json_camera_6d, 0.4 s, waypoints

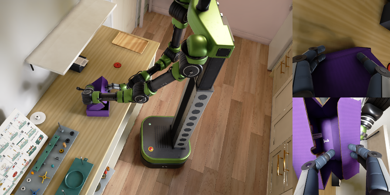R -275 -46 1795, -98 15 -11, 1 -57 -82, 34, tips 0 -24 145, 12 25 147, -12 30 146. L -428 -19 1813, -34 21 92, 24 -92 30, 80, tips 0 49 145, 12 -48 147, -12 -48 147. Base. Camera 2434, 9 -59 -80
{"right": {"position": [-0.275, -0.046, 1.795], "rotation": [0.192, 0.805, -0.561, 0.006, -0.572, -0.820], "gripper": 0.034, "thumb": [0.000, -0.024, 0.145], "index": [0.012, 0.025, 0.147], "middle": [-0.012, 0.030, 0.146]}, "left": {"position": [-0.428, -0.019, 1.813], "rotation": [-0.910, -0.321, -0.261, 0.239, -0.924, 0.299], "gripper": 0.080, "thumb": [0.000, 0.049, 0.145], "index": [0.012, -0.048, 0.147], "middle": [-0.012, -0.048, 0.147]}, "base": [0.000, 0.000, 0.000]}

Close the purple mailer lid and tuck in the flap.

{"right": {"position": [-0.273, -0.036, 1.810], "rotation": [0.191, 0.803, -0.564, -0.307, -0.497, -0.812], "gripper": 0.031, "thumb": [0.000, -0.024, 0.145], "index": [0.012, 0.019, 0.145], "middle": [-0.012, 0.029, 0.147]}, "left": {"position": [-0.418, -0.018, 1.807], "rotation": [-0.844, -0.492, -0.215, 0.470, -0.871, 0.147], "gripper": 0.080, "thumb": [0.000, 0.049, 0.145], "index": [0.012, -0.047, 0.146], "middle": [-0.012, -0.047, 0.147]}, "base": [0.000, 0.000, 0.000]}
